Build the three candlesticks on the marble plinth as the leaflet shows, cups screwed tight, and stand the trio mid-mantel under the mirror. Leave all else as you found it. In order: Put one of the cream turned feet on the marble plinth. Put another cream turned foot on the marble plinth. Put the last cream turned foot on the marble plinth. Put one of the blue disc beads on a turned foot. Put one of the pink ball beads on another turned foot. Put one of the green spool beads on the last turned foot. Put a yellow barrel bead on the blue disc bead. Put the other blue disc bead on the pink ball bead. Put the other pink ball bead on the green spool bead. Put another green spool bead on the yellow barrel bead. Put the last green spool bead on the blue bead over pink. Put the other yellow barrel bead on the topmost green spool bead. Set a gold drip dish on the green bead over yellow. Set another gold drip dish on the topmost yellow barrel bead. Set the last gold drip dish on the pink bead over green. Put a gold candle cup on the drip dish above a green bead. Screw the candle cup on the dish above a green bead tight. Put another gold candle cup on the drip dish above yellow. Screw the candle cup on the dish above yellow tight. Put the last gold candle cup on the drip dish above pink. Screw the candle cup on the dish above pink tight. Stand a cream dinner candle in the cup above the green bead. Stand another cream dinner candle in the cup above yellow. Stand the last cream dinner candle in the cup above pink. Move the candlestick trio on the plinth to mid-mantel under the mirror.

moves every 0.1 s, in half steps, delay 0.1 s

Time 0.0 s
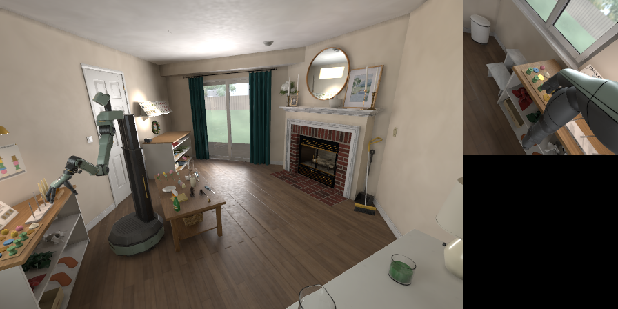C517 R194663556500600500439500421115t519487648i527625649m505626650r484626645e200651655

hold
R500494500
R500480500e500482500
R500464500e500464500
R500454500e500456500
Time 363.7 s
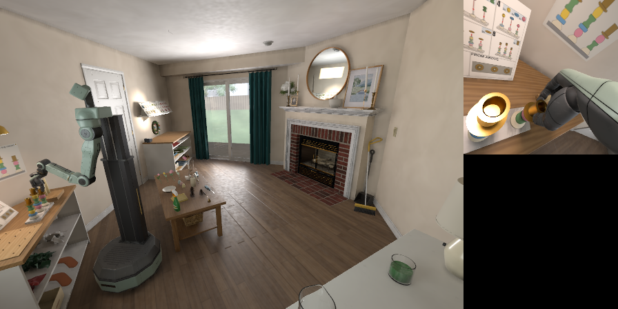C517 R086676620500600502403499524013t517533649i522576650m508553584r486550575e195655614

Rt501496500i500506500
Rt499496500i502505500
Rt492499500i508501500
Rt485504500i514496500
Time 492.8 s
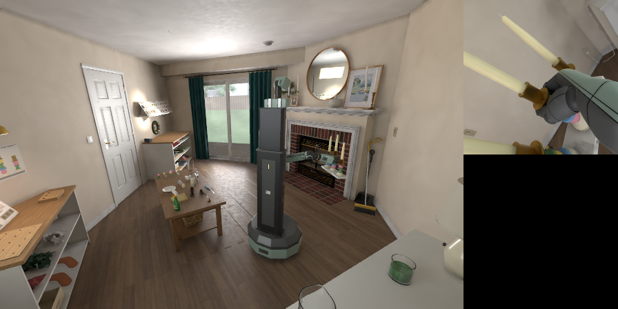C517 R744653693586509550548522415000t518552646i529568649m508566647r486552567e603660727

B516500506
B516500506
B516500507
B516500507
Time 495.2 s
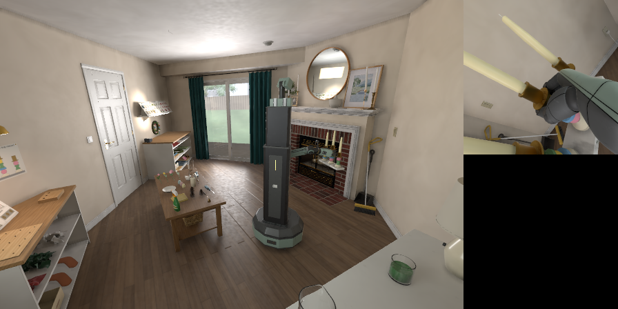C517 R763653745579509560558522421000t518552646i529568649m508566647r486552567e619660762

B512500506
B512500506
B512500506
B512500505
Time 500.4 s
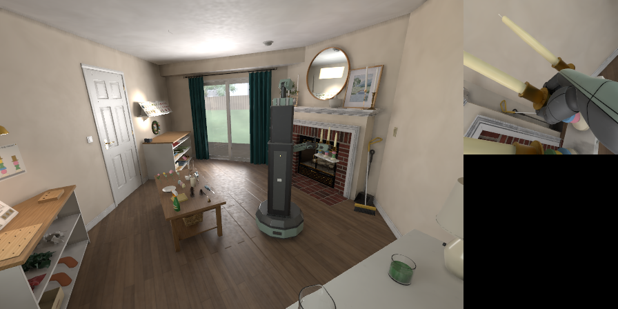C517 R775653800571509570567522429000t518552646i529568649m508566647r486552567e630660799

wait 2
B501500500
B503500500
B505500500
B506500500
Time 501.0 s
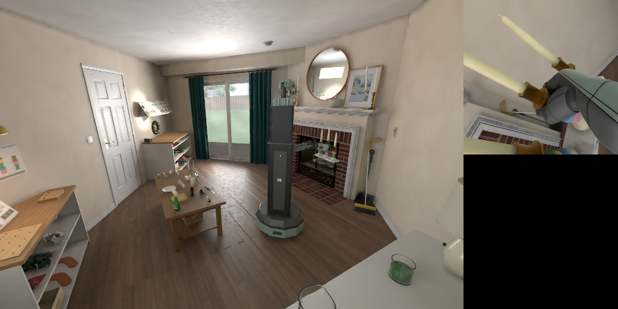C517 R776653800571509570567522429000t518552646i529568649m508566647r486552567e630660800

B507500500
B508500500
B509500500
B510500500
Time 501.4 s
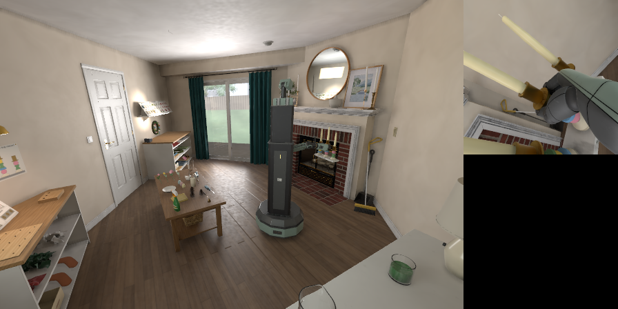C517 R776653803571509570567522429000t518552646i529568649m508566647r486552567e631660803

B511500499
B510500499
B510500500
B509500500
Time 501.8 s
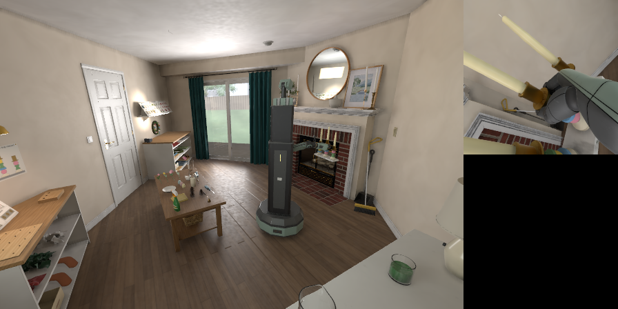C517 R778653808571509570567522429000t518552646i529568649m508566647r486552567e633660807

B509500500
B508500500
B507500500
B505500500
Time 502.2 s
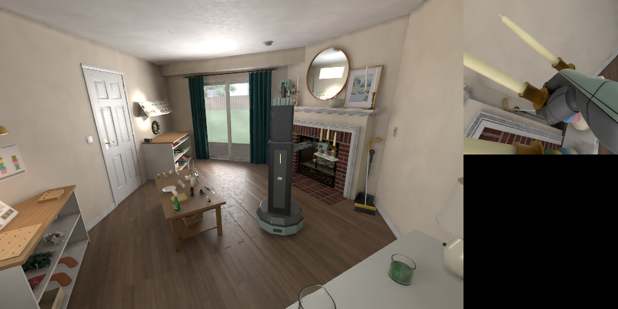C517 R779653811571509570567522429000t518552646i529568649m508566647r486552567e634660811

B504500500
hold
hold
B501500500
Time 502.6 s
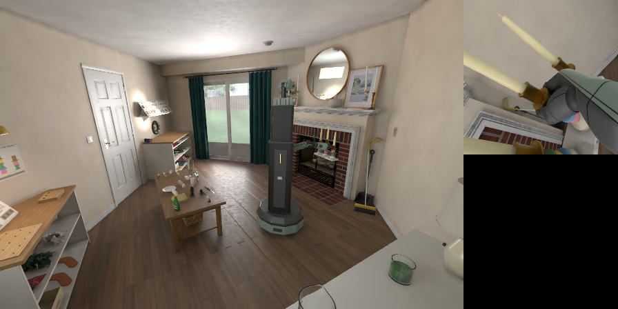C517 R780653813571509570567522429000t518552646i529568649m508566647r486552567e634660813

B503500501
B504500501
B505500500
B507500500
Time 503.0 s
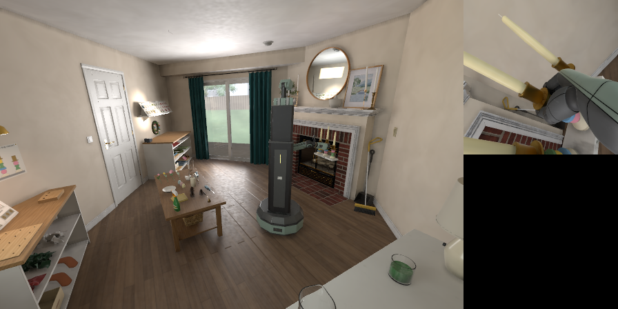C517 R780653814571509570567522429000t518552646i529568649m508566647r486552567e635660814

B508500500
B508500500
B509500499
B510500499
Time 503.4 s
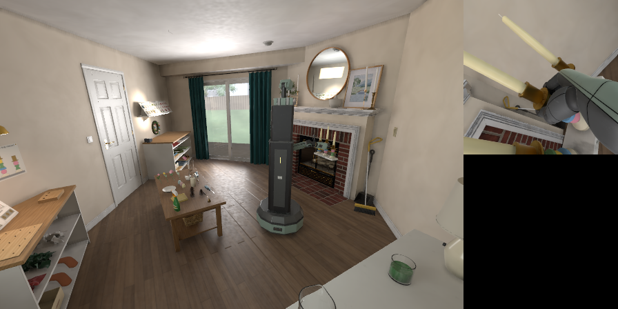C517 R781653817571509570567522429000t518552646i529568649m508566647r486552567e636660817

B510500500
B510500500
B510500500
B510500500
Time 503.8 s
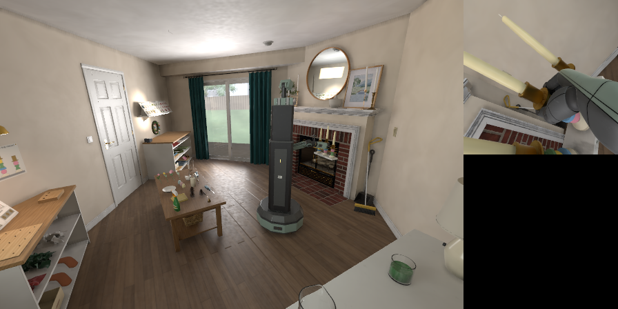C517 R782653821571509570567522429000t518552646i529568649m508566647r486552567e637660821

B509500500
B508500500
B507500500
B505500500
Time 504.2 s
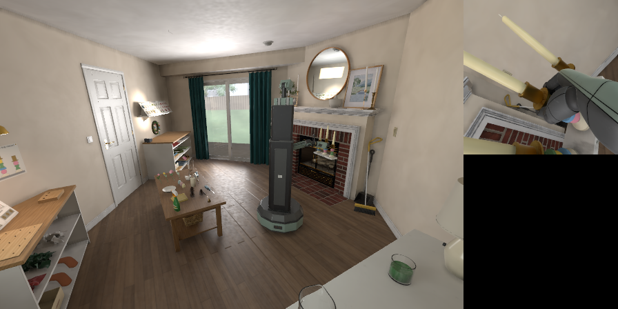C517 R783653825571509570567522429000t518552646i529568649m508566647r486552567e638660825

B504500500
hold
hold
B501500500
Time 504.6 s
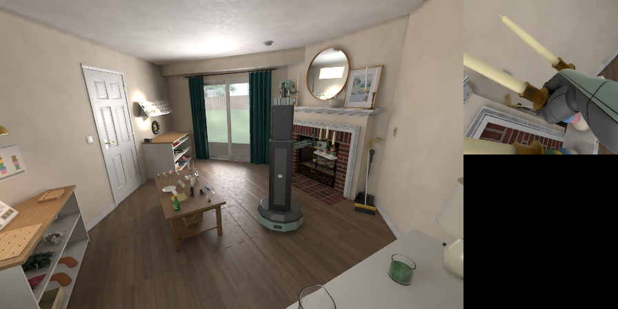C517 R784653827571509570567522429000t518552646i529568649m508566647r486552567e639660826

B502500500
B504500500
B505500500
B507500500
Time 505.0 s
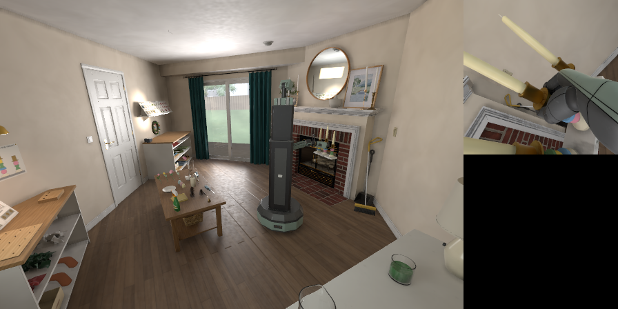C517 R784653827571509570567522429000t518552646i529568649m508566647r486552567e639660827

B508500500
B509500500
B509500500
B509500500
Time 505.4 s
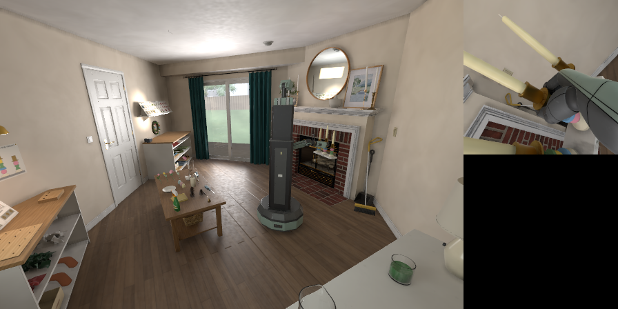C517 R785653831571509570567522429000t518552646i529568649m508566647r486552567e640660831

B510500500
B510500500
B510500500
B510500500
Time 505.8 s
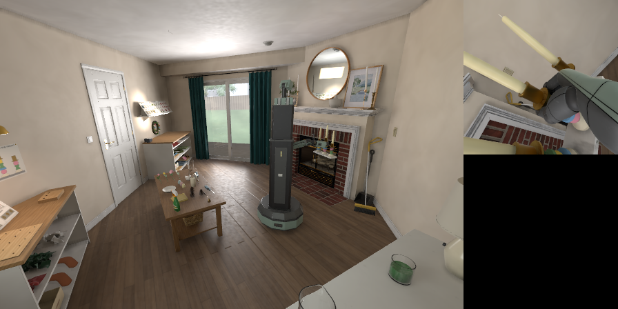C517 R786653835571509570567522429000t518552646i529568649m508566647r486552567e641660835

B509500500
B508500500
B507500500
B505500500
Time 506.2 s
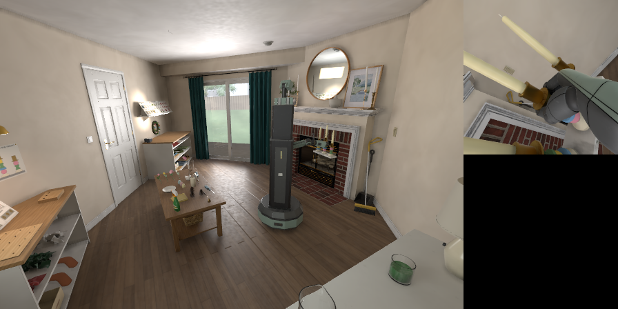C517 R788653839571509570567522429000t518552646i529568649m508566647r486552567e642660838

B504500500
hold
hold
B501500500
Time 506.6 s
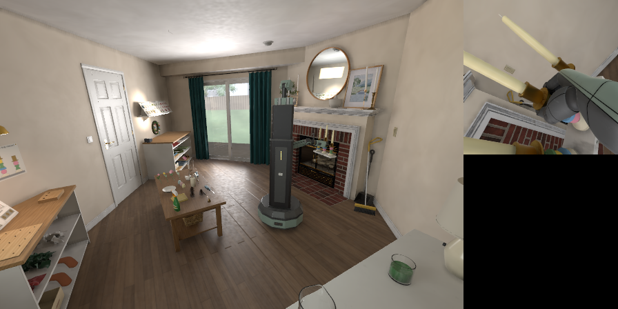C517 R788653840571509570567522429000t518552646i529568649m508566647r486552567e643660840

B502500500
B504500500
B505500500
B506500500
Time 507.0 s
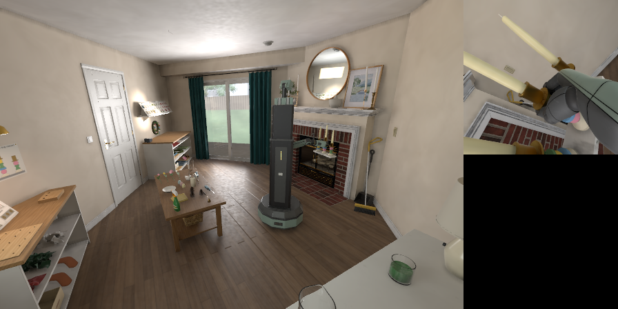C517 R788653841571509570567522429000t518552646i529568649m508566647r486552567e643660841

B508500500
B509500500
B509500500
B509500500
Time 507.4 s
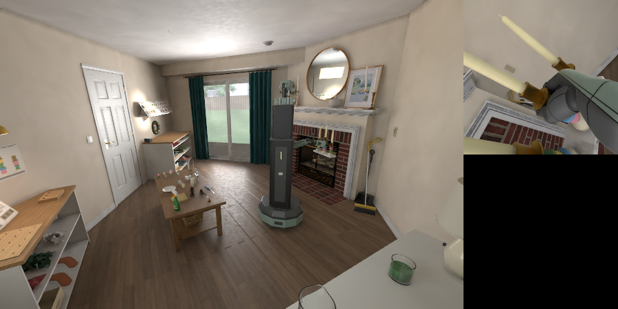C517 R789653844571509570567522429000t518552646i529568649m508566647r486552567e644660844

B510500500
B510500500
B510500500
B510500500
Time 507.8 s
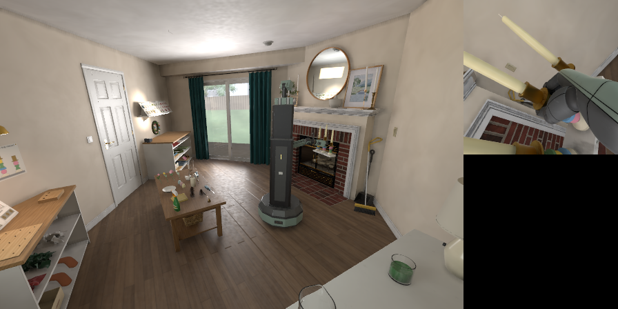C517 R791653848571509570567522429000t518552646i529568649m508566647r486552567e645660848

B509500500
B508500500
B507500500
B506500500
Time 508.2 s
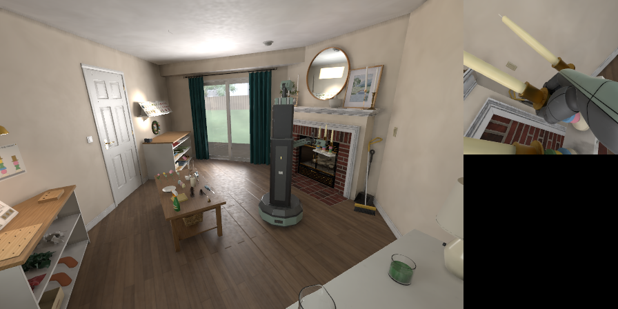C517 R792653852571509570567522429000t518552646i529568649m508566647r486552567e647660852

B504500500
hold
B501500500
hold
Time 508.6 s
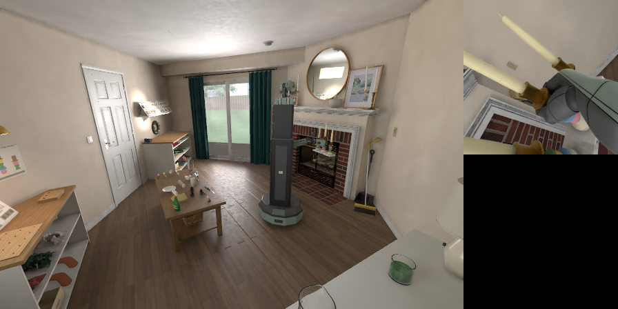C517 R792653854571509570567522429000t518552646i529568649m508566647r486552567e647660854

B502500500
B504500500
B505500500
B506500500
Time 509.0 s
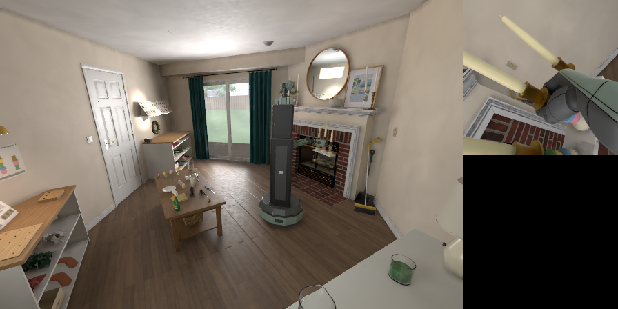C517 R792653855571509570567522429000t518552646i529568649m508566647r486552567e647660855

B508500500
B509500500
B509500500
B509500500
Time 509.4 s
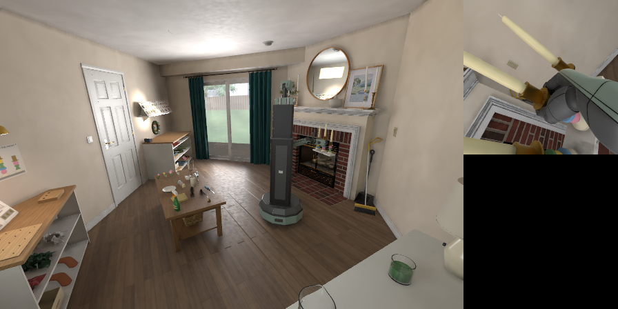C517 R793653858571509570567522429000t518552646i529568649m508566647r486552567e648660858

B510500500
B510500500
B510500500
B510500500
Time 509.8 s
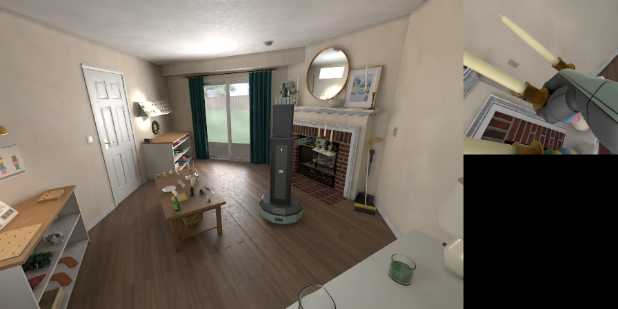C517 R795653862571509570567522429000t518552646i529568649m508566647r486552567e650660862

B509500500
B508500500
B507500500
B506500500
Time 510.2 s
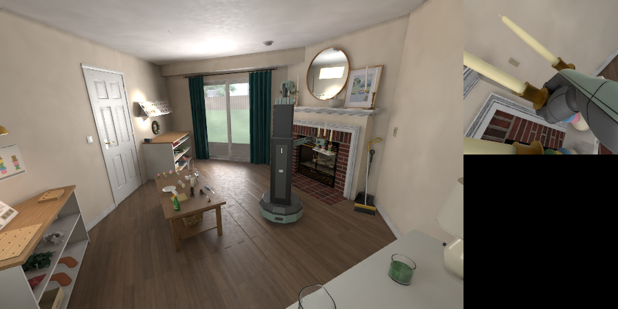C517 R796653866571509570567522429000t518552646i529568649m508566647r486552567e651660866

B504500500
B503500500
hold
hold
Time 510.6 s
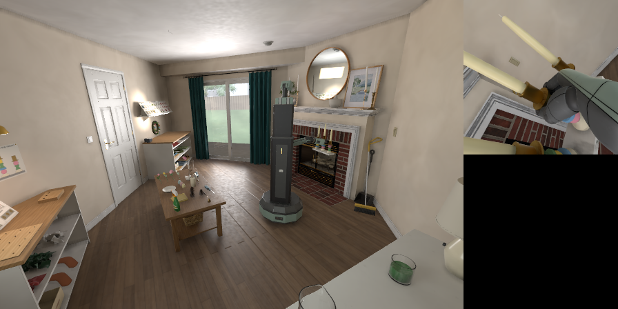C517 R797653868571509570567522429000t518552646i529568649m508566647r486552567e651660868

B502500500
B504500500
B505500500
B506500500
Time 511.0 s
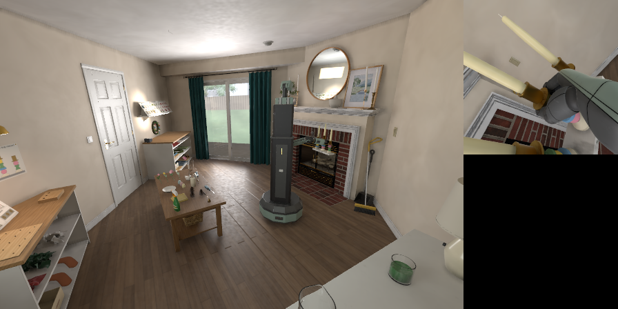C517 R797653868571509570567522429000t518552646i529568649m508566647r486552567e652660869

B507500500
B508500500
B509500500
B510500500
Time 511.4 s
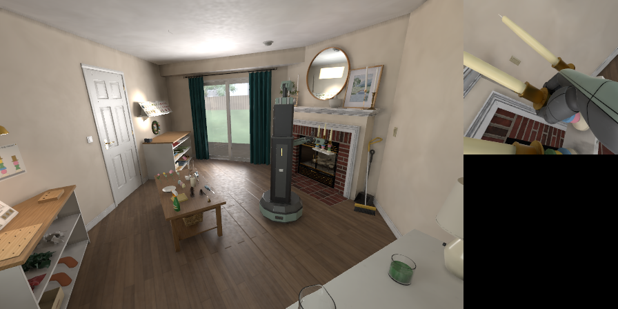C517 R798653872571509570567522429000t518552646i529568649m508566647r486552567e653660871

B510500500
B510500500
B510500500
B510500500
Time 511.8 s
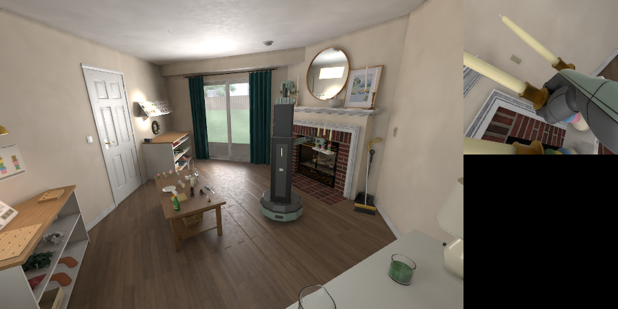C517 R799653876571509570567522429000t518552646i529568649m508566647r486552567e654660876

B509500500
B508500500
B507500500
B506500500
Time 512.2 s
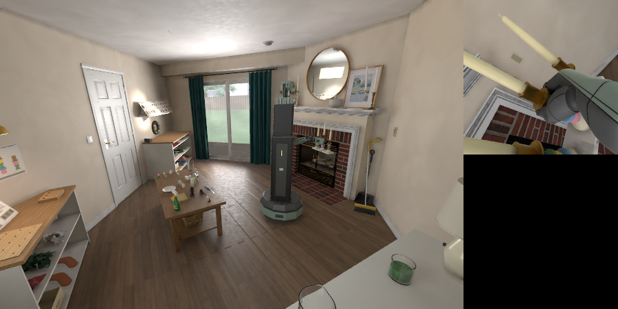C517 R800653880571509570567522429000t518552646i529568649m508566647r486552567e655660879

B504500500
B503500500
hold
hold
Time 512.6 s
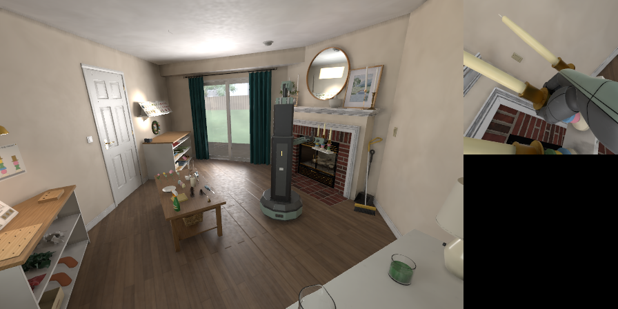C517 R801653882571509570567522429000t518552646i529568649m508566647r486552567e656660881

B501500500
B503500500
B505500500
B507500500
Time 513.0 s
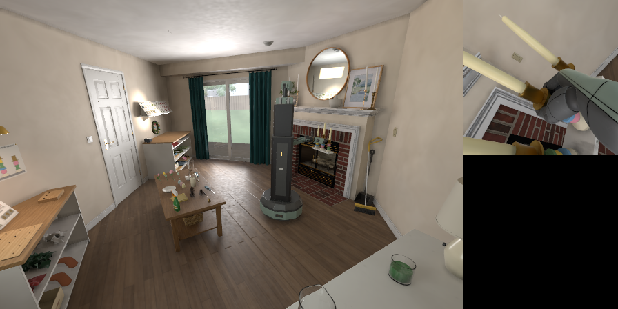C517 R801653882571509570567522429000t518552646i529568649m508566647r486552567e656660882

B508500500
B508500500
B509500500
B510500500
